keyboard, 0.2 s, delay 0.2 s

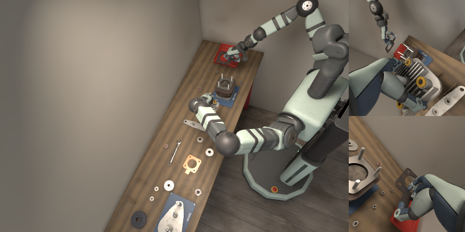R 143 1181 951, 2 100 -1, -91 2 42, 21, tips 13 16 91, 14 62 92, 5 37 57, -9 35 51. L -22 1142 622, 0 100 0, -43 0 -90, 81, tips 12 12 102, 18 -97 98, 4 -97 100, -10 -98 97. Base. Camera 1393, -16 88 45, 98 18 0

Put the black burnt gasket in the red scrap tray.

R> d2 f22 w33 x15
